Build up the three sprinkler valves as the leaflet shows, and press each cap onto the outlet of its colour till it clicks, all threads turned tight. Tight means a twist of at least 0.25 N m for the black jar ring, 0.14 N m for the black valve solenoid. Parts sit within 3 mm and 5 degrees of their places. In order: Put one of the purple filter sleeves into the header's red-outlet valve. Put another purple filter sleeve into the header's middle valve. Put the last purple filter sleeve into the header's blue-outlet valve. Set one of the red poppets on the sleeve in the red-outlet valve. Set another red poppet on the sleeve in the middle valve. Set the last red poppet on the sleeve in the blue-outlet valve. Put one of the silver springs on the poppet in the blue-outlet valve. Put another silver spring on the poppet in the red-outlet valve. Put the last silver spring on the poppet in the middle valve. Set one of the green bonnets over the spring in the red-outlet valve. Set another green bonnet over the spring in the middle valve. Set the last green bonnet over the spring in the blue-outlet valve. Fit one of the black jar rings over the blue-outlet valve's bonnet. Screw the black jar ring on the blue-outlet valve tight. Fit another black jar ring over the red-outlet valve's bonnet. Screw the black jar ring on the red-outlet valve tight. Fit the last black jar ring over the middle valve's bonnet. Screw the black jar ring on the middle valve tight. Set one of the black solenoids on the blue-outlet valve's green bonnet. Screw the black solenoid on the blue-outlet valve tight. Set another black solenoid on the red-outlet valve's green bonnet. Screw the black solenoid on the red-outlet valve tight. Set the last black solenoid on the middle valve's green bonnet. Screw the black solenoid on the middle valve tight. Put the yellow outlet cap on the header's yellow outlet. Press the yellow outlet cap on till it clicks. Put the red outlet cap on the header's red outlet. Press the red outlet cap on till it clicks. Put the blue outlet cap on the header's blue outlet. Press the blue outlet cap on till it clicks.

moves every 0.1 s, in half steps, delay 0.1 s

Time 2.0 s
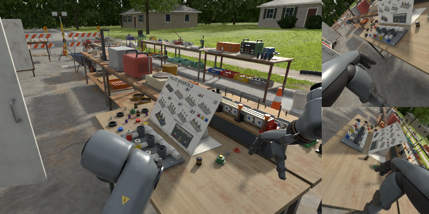C522 R583596374501600499474501597096t517487622i529606624m506607625r482607621e673579348 L476598346500600500526499404096t517513622i529394623m506393625r482393621e467608255

hold
R500498500 L500498500
R500490500e500492500 L500490500e500492500
R500482500e500482500 L500482500e500482500
R500474498e500472500 L500474500e500474500
R500466498e500466500 L502466500e500466500
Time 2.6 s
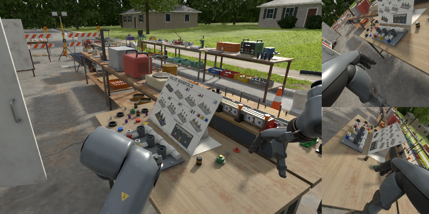C522 R583593374501600499474501597096t517487622i529606624m506607625r482607621e673576347 L476596347501600499526499404096t517513622i529394623m506393625r482393621e468604255

R500460500e500462500 L502458500e500460500
R502452500e498458500 L500452500e502452500
R502450500e498456500 L500452500e502450498
R500454500e500456500 L500454500e500454498
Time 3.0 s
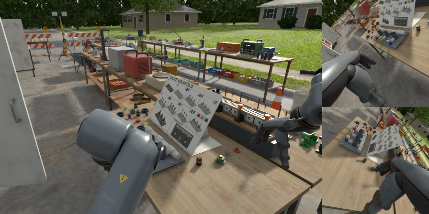C522 R583583374501600499474501597096t517487622i529606624m506607625r482607621e673567347 L476586347500600499526499404096t517513622i529394623m506393625r482393621e468594255

R500456500e500456500 L500456500e500456500
R500458500e500458500 L500458500e500460500
R500460500e500458500 L500458500e500460500
R500460500e500458500 L500458500e500460500
